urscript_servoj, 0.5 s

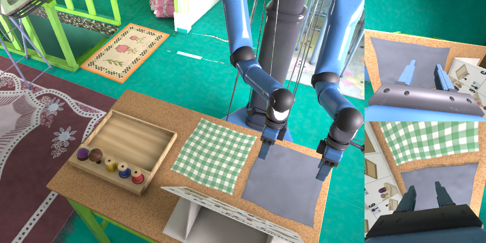R joints -41 28 80 -10 -97 -50, 526 122 124, 26 -1 -97, -97 1 -26, 50. L joints 16 11 106 5 -103 -105, 529 324 126, 26 -1 -97, 97 -2 26, 49. Torso joints 672. Base. Camera 1206 161 1056, -56 -31 -77, -44 90 -4
servoj([-0.7198, 0.4933, 1.3988, -0.1816, -1.7014, -0.8759]) # right
rq_move(119) # right
servoj([0.2758, 0.2003, 1.8497, 0.0800, -1.7989, -1.8395]) # left
rq_move(121) # left
set_torso([0.672])
set_base([0.000, 0.000, 0.0000])

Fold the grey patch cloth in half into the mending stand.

servoj([-0.6484, 0.6295, 0.9248, -0.0063, -1.5438, -0.9130]) # right
servoj([0.2496, 0.3057, 1.4502, 0.0040, -1.7454, -1.8300]) # left
set_base([0.000, 0.000, 0.0003])
